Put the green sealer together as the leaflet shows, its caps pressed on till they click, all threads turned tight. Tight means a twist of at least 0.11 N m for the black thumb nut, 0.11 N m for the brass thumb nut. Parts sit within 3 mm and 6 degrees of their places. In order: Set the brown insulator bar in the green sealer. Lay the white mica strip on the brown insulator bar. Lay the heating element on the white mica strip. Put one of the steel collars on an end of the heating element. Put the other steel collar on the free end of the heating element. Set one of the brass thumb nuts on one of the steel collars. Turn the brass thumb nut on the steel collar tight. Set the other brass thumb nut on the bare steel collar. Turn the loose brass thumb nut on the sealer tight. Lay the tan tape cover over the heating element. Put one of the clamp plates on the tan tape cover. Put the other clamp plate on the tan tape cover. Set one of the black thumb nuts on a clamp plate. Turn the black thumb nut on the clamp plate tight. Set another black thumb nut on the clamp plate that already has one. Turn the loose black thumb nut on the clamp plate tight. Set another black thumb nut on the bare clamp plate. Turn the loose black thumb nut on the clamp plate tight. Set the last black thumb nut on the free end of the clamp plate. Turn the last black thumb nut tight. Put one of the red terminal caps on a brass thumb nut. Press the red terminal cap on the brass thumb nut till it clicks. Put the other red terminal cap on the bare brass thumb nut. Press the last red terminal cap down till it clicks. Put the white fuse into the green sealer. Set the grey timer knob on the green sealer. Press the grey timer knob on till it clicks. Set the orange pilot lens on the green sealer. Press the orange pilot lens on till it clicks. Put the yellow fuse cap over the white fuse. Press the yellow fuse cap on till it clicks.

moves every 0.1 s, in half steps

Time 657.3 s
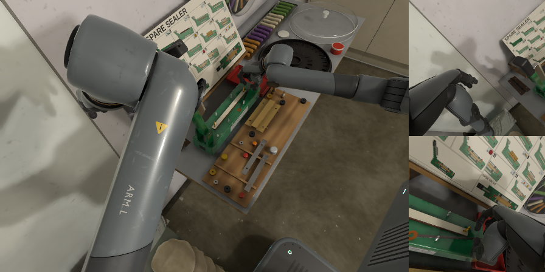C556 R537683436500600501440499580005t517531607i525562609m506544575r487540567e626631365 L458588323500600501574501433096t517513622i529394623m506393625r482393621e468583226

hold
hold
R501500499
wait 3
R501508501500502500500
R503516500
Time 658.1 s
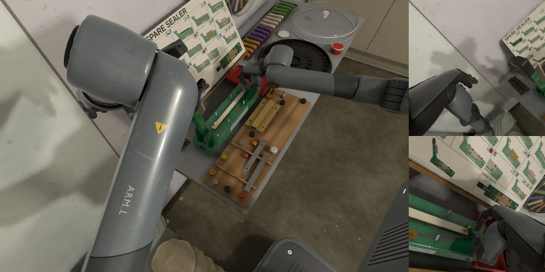C556 R537684436500600501441499581005t517531607i525562609m506544575r487540567e626631365 L458588323500600501574501433096t517513622i529394623m506393625r482393621e468583226

R501520499
R500520500
R500516500
R500508500t500502500i500498500
R500504500t500504500i500495500
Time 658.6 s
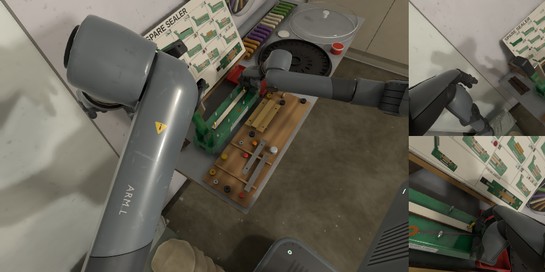C556 R537688435500600501441499581004t517532607i525561609m506544575r487540567e626632364 L458588323500600501574500433096t517513622i529394623m506393625r482393621e468583226

hold
Rt500503500i500495500
Rt500503500i500495500
Ri500495500
Rt500503500i500495500
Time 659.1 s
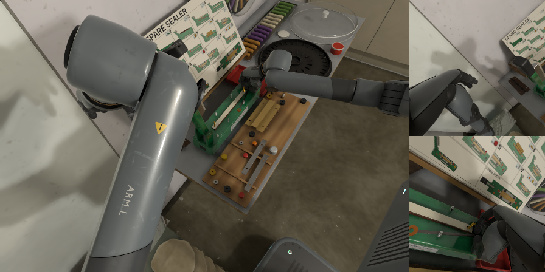C556 R537688435500600501441499581000t517536607i525553609m506544575r487540567e625632364 L458588323500600501574501433096t517513622i529394623m506393625r482393621e468583226

Rt500503500i500499500
Rt500501499i500499499r500500499
Rt501503498i500497497m500500497r500500497
R500496500
R500490500t501503499i500496498m500500497r500500497
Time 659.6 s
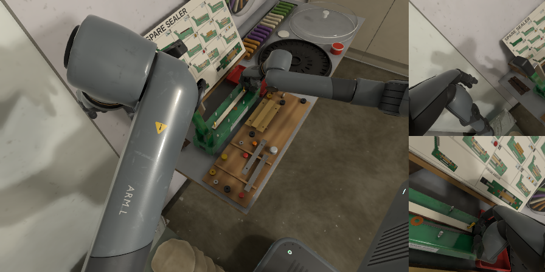C556 R537688435500600501441499580000t517536607i524553608m506544572r487540564e626632364 L458588323500600501574500433096t517513622i529394623m506393625r482393621e468583226

R500484500m500500497r500500497
R500482500m500500497r500500497
R500480500t501504498i500497499m500500497r500500497
R500480500
R500482500t501505498m500500497r500501498
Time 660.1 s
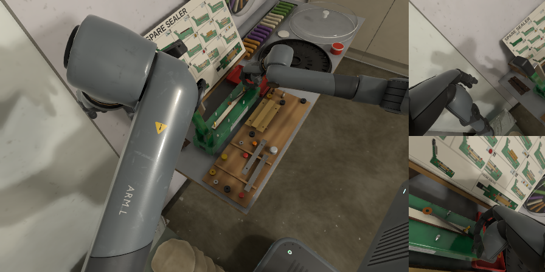C556 R537683435500600501441499581000t518538607i524550607m506544568r487540560e627631365 L458588323500600501574501433096t517513622i529394623m506393625r482393621e468583226

R500480500i500498499m500500497r500501498
R500478500
R500478500r500501499
R500480500
R500484500t500502499
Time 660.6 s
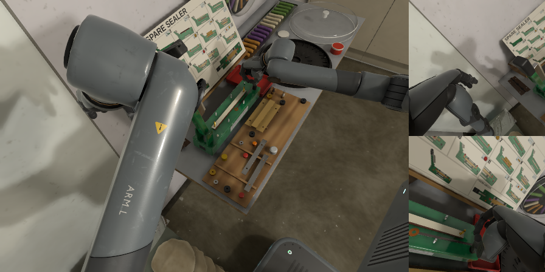C556 R537677436500600501441499581000t518539607i524550607m506544566r487542558e627630366 L458588323500600501574501433096t517513622i529394623m506393625r482393621e468583226

R500490500
R500494500t500501500i500499500
Rm500500501r500500502
Rm500500502r500499502
Rr500499502
Rm500500502
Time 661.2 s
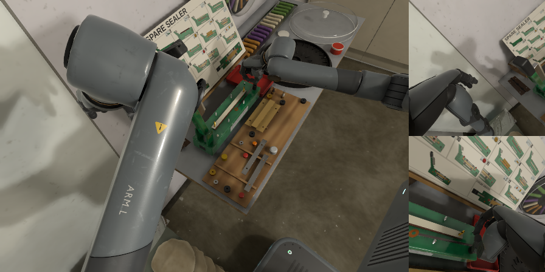C556 R537676436500600501441499581000t517538607i524550608m506544568r487541560e628629366 L458588323500600501574501433096t517513622i529394623m506393625r482393621e468583226

Rr500500501
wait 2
R507500507500504500500
R516502516501508501500
R528514528503512503500t500499500i500502500m500500502r500500502
R535528535503516506500t500495500i501508501m500500504r500499504
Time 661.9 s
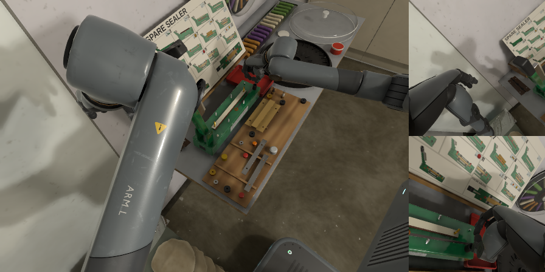C556 R541678439499600502445498584000t517538607i524551608m506544569r487541561e628630366 L458588323500600501574501433096t517513622i529394623m506393625r482393621e468583226

R533534532501516504500t500492501i501511501m500500506r500499505
R524532524501512504500i501510501r500499504
R514522514t500496500
R506512506501502501500
hold
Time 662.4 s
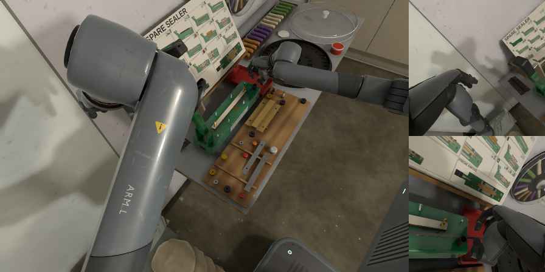C556 R546685445496600503453495588006t517531607i525563609m506544575r487540567e629632364 L458588323500600501574500433096t517513622i529394623m506393625r482393621e468583226

hold
hold
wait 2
R499508499501502499500
R499514499
R500516500
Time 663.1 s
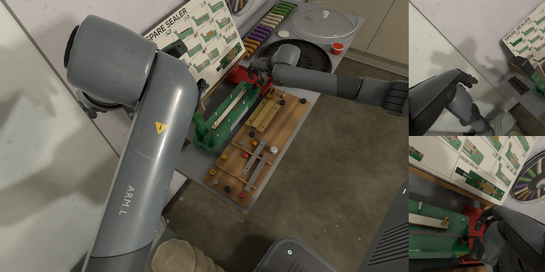C556 R546686445496600504454495589006t517530607i525563609m506544575r487540567e628633363 L458588323500600501574501433096t517513622i529394623m506393625r482393621e468583226

R500514500
R501510499
R500506500t500504500i500497500
R500504500t500506500i499495500
Ri499495500
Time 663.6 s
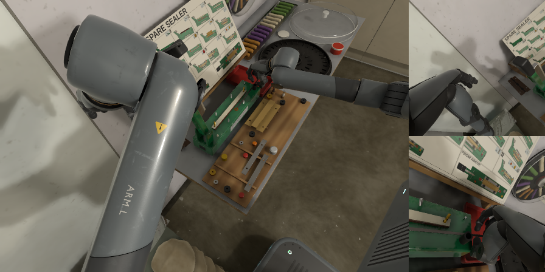C556 R546689445496600504454495589002t517533607i525560609m506544575r487540567e627633363 L458588323500600501574501433096t517513622i529394623m506393625r482393621e468583226

Ri499495500
Ri499495499
Rt500502500i499495499
Rt500503500i499495500
R503498503t500503500
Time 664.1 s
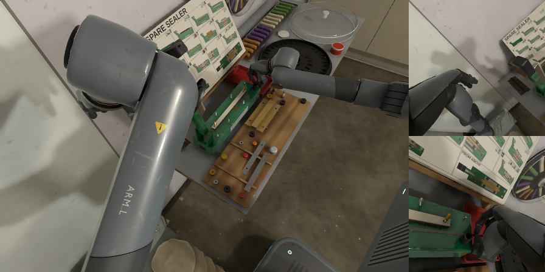C556 R546689445496600504454495589000t517537608i524553609m506544575r487540567e627633363 L458588323500600501574501433096t517513622i529394623m506393625r482393621e468583226

R506498506t500499500i500500499
R507500510t501501499i500498498m500500499r500500499
R509500514t501502498i500498497m500500497r500500497
R513500518t501503499i500497499
R514500520m500500497r500500497
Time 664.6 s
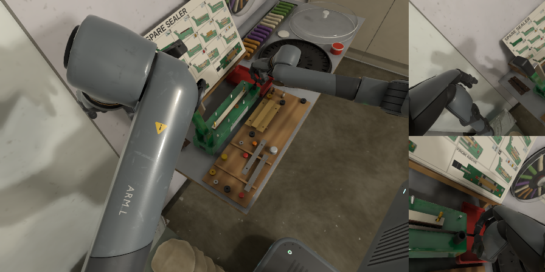C556 R548689448496600504454495589000t517538607i524552608m506544572r487540564e627632364 L458588323500600501574501433096t517513622i529394623m506393625r482393621e468583226

R514498520m500500497r500500497
R514498520t501504498m500500497r500500497
R510500516i500497499m500500497r500500497
R509500511
R504500507m500500497r500501498
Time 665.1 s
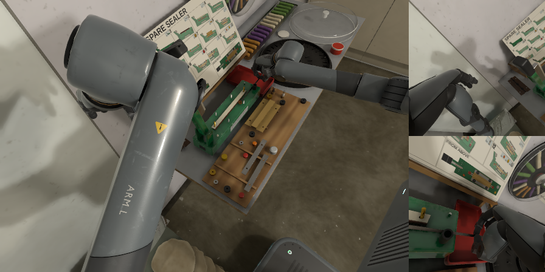C556 R552689452496600504454495588000t517538608i524551608m506544568r487540560e627631365 L458588323500600501574501433096t517513622i529394623m506393625r482393621e468583226

hold
hold
Rm500500499r500501499
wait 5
Rt500501499i500501500m500500502r500500502
Rt500496499i501508500m500500506r500499505
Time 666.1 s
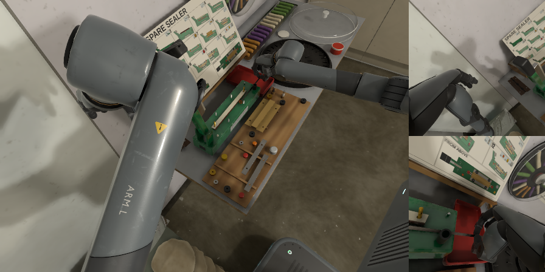C556 R552689453496600504454495589000t517538608i524551608m506544566r487542558e627631365 L458588323500600501574501433096t517513622i529394623m506393625r482393621e468583226

R500502500t500492500i501512501m500500509r500498507
Rt500491501i501511501m500500507r500499507
R496500493500502500500t500494501m500500504
R491498486499504501500r500500502
R487498479
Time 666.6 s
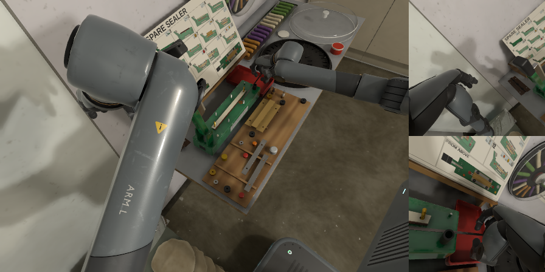C556 R551689451496600503455495589008t517529608i525563609m506544575r487540567e627631364 L458588323500600501574500433096t517513622i529394623m506393625r482393621e468583226

R484498473
R483498472e506502497
R484498476
R491498486
R496500493
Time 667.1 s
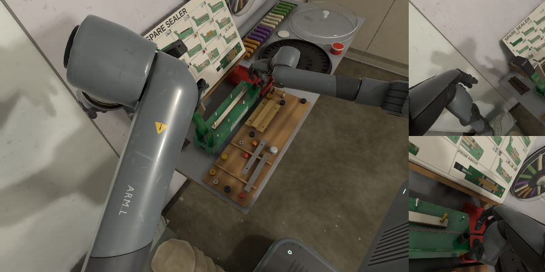C556 R547688445496600503455495589008t517529608i525564609m506544575r487540567e628633363 L458588323500600501574501433096t517513622i529394623m506393625r482393621e468583226

R497500497
hold
hold
hold
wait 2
R500500503500496500500
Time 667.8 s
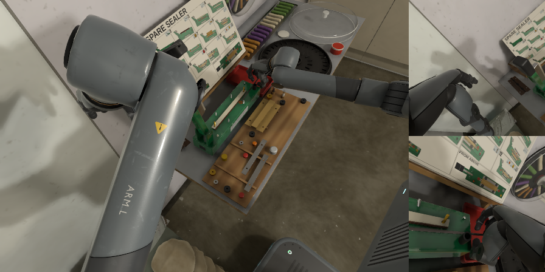C556 R546689445496600503455495589008t517529608i525564609m506544575r487540567e628633363 L458588323500600501574501433096t517513622i529394623m506393625r482393621e468583226

R497500506501492499500t500504500i500497500
Rt500506500i499495500
Ri499495500
Ri499494500
Ri499494500
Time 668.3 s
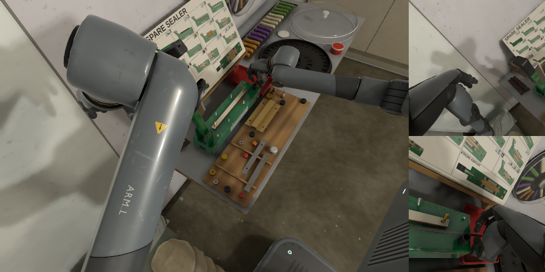C556 R546689446496600504452495588000t517535608i525557609m506544575r487540567e627632364 L458588323500600501574500433096t517513622i529394623m506393625r482393621e468583226

Rt500502500i499494500
Rt500503500i499494500
R500498500t500504500
R500494500t500504499i500498499
R500490500t500500499i500499499
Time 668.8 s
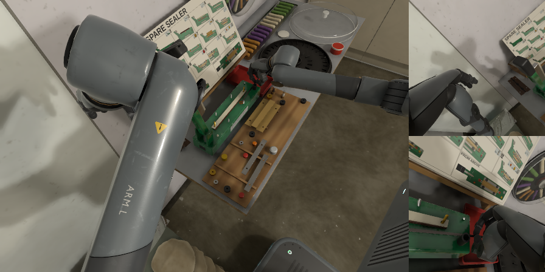C556 R546688446496600504452495588000t517538608i524551610m506544575r487540567e628632364 L458588323500600501574500433096t517513622i529394623m506393625r482393621e468583226

R500488500t501502498i500497497m500500499r500500499
R500488500t501503498i500495497m500500497r500500497
R499490499
R499494499m500500497r500500497
Rm500500497r500500497
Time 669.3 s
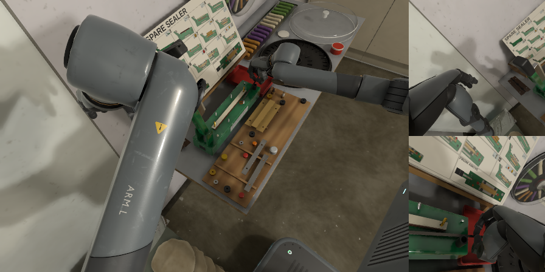C556 R546685445496600504452495588000t517537607i524550609m506544571r487540564e628631364 L458588323500600501574501433096t517513622i529394623m506393625r482393621e468583226

Rm500500497r500500497
Rm500500497r500500497
hold
Rm500500497r500501498
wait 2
R503496500497502503500m500501499r500501498
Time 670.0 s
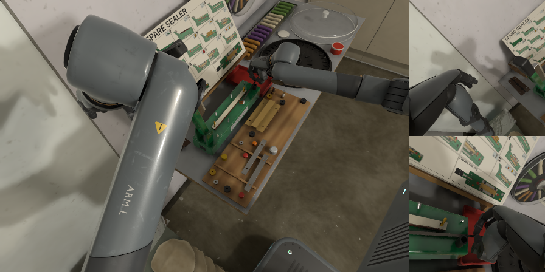C556 R546685445496600503452495588000t517537607i524550609m506544566r487541559e628631364 L458588323500600501574500433096t517513622i529394623m506393625r482393621e468583226

R503492500496504504500
R500488500494502506500
R500486500493502504500
R500482500493502504500
R500480500
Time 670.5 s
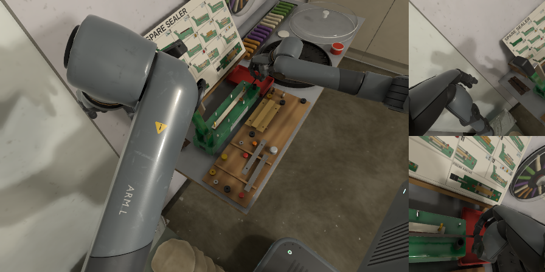C556 R546682445492600498455498589000t517537607i524550609m506545566r487542558e629630365 L458588323500600501574500433096t517513622i529394623m506393625r482393621e468583226

R500478500499502501500
R501478499
R500480500
R500484500
R500490500
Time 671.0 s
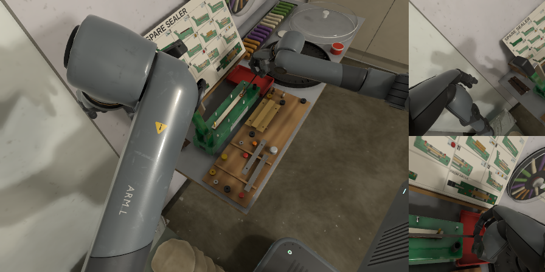C556 R546677445491600498456498590000t517537607i524550609m506545566r487542558e630629366 L458588323500600501574501433096t517513622i529394623m506393625r482393621e468583226

R500494500
hold
hold
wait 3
R497500497
R491500492499502499500
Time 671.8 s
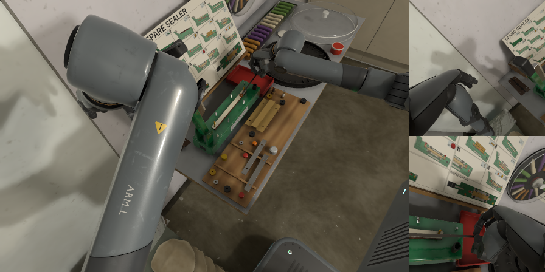C556 R546676445491600498456498590000t517537607i524550609m506545566r487542558e630629366 L458588323500600501574501433096t517513622i529394623m506393625r482393621e468583226

R486498483
R480496477497500497500
R474496472496500496500
R469496466496502496500
R466498460494502494500
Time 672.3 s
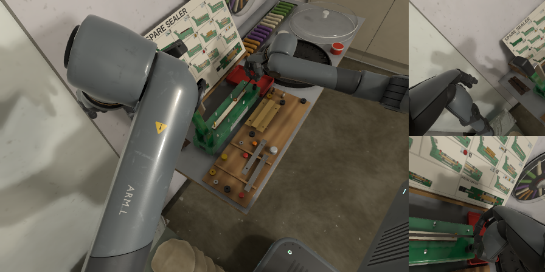C556 R539676437494600494457503590000t517537607i524550609m506545566r487542558e627630365 L458588323500600501574501433096t517513622i529394623m506393625r482393621e468583226

R465498459494502494500
R462500459494500494500
R460502458494500494500
R460500458494502494500
R463502458494502494500
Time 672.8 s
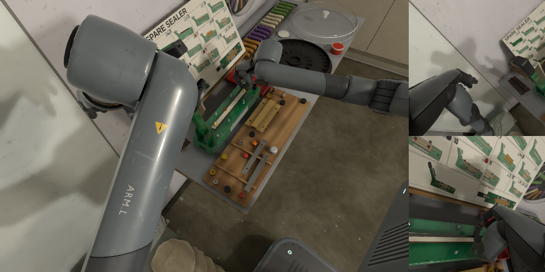C556 R528676426500599489459510590000t517537607i524550609m506545566r487542558e619632365 L458588323500600501574501433096t517513622i529394623m506393625r482393621e468583226

R465504462493502496500
R467504465494500497500e475500500
R473504470496500496500e479498501
R477504475
R484504482499502499500
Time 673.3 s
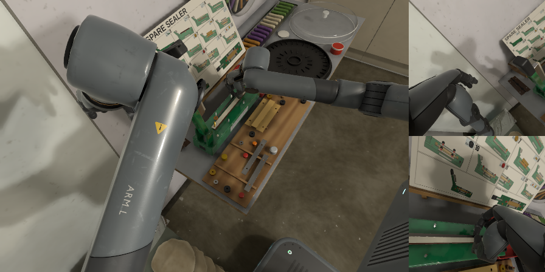C556 R521677417503599485460515590000t517537607i524550609m506545566r487542558e612633364 L458588323500600501574500433096t517513622i529394623m506393625r482393621e468583226

R490500490499502499500
R496500496
hold
hold
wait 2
R501504499500498500500
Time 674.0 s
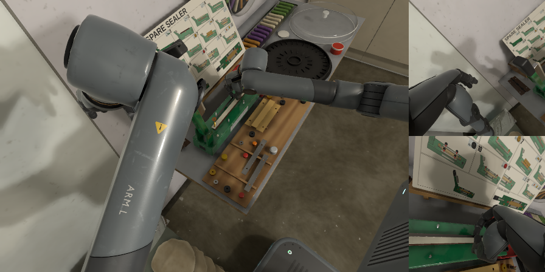C556 R520677416503599484460516590000t517537607i524550609m506545566r487542558e611633364 L458588323500600501574501433096t517513622i529394623m506393625r482393621e468583226

R503508497
R501510499
R500514500
R500524500
R500532500
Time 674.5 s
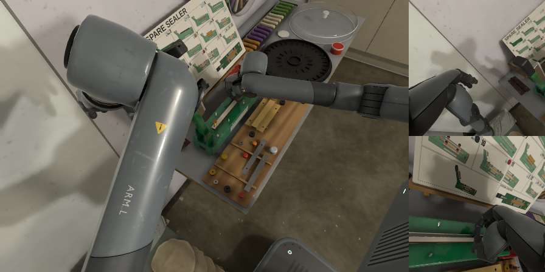C556 R520681416504599484460516590000t517537607i524550609m506545566r487542558e611634363 L458588323500600501574501433096t517513622i529394623m506393625r482393621e468583226

R500528500
R500522500
R500514500
R499506499
R500502500t501501499i500500499m500499502r500500502
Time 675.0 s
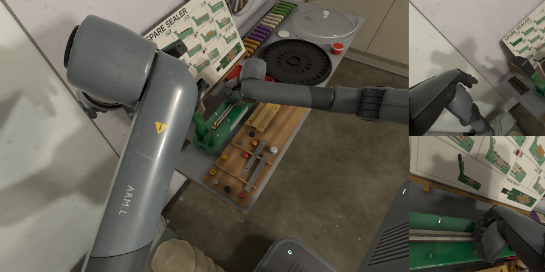C556 R520686416504599484460516590000t517537607i524550609m506545566r487542558e610635362 L458588323500600501574501433096t517513622i529394623m506393625r482393621e468583226

Rt501497500i501507500m500499505r500499505
Rt500494500i501511500m500500506r500498507
Rt500493501i501510501m500500506r500498507
Rm500500505
Rt500498500r500500502
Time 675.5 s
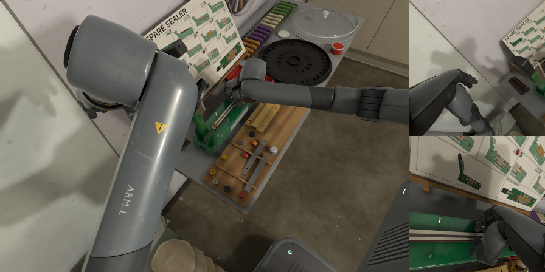C556 R520687416503599484460516590004t517531608i525561609m506544573r487540566e610635362 L458588323500600501574501433096t517513622i529394623m506393625r482393621e468583226

Ri500501500
Rm500500501
R501498499
R510492496
R520484491t500498500i500503500
R524476473500498500500t500496500i500505500
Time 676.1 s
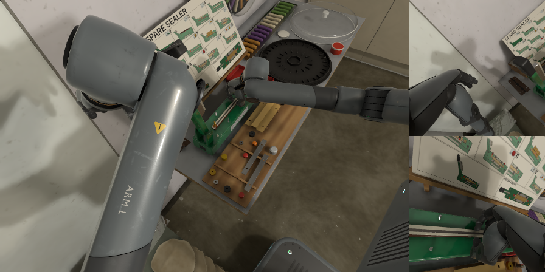C556 R523684415504599485460516590007t517530607i525563609m506544575r487540566e613635362 L458588323500600501574500433096t517513622i529394623m506393625r482393621e468583226

R524472450501496501500
R514478421501492501500i500502500
R501488402501486501500e534514483
R488498395501478501500
R481504397501474501500
